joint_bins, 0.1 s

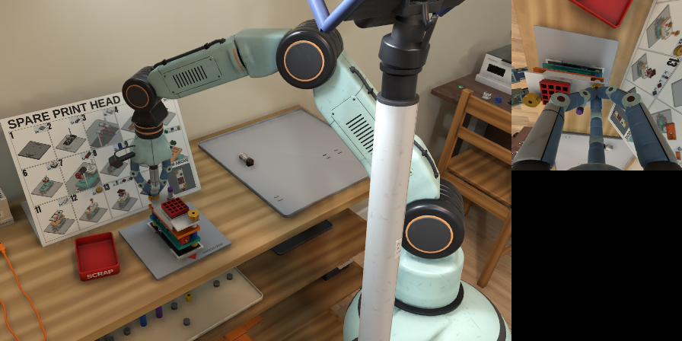R joints -32 32 79 -5 62 56, 474 303 127, 0 0 -100, 93 -37 0, 3, tips 0 -10 146, 9 4 146, -8 4 146. Torso joints 251. Base. Camera -354 725 826, 61 -54 -57, -63 -77 6

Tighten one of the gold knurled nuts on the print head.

128 127 128 127 129 151 9 128 128 128 128 129 129 128 128 128 128 128 128 128
